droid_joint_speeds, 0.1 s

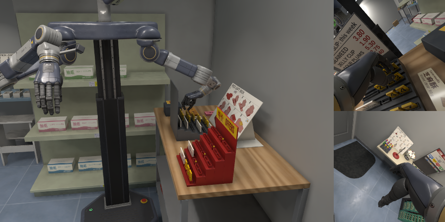R joints 43 81 -59 101 57 -97 44, 532 -191 415, 0 0 -100, 100 0 0, 96, tips 15 -12 123, 21 106 124, 4 106 125, -13 107 122, -28 104 102. L joints 79 65 100 52 -116 -103 130, -96 487 121, -3 -29 -96, 12 95 -29, 12, tips 15 -34 124, 23 -61 125, 7 -60 125, -10 -41 66, -22 -39 59. Torso joints 700. Base. Camera 1415 -47 700, -91 24 -35, 25 97 1

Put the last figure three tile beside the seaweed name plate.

[0.00, 0.00, 0.00, 0.00, 0.00, 0.00, 0.00, 0.00, 0.000, 0.000, 0.000, 0.000, 0.000, 0.000, 0.000, 0.000, 0.000, 0.000, 0.000, 0.000, 0.000, 0.000, 0.000, 0.08, -0.11, 0.01, -0.19, 0.08, 0.04, 0.13, 0.87, 0.000, 0.000, 0.000, 0.000, 0.000, 0.000, 0.000, 0.000, 0.000, 0.000, 0.000, 0.000, 0.000, 0.000, 0.000, 0.000, 0.000, 0.000, 0.00]
